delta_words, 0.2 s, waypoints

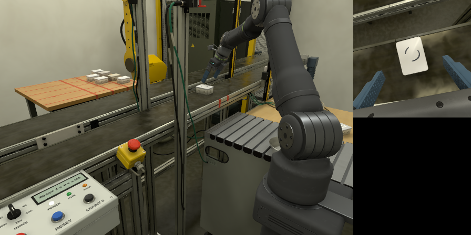R 180 335 1280, -34 90 28, 64 0 77, 110. Camera 561, 0 41 91, 100 0 0

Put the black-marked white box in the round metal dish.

R left 6 down 17 away 5 tipaway 0 close 21
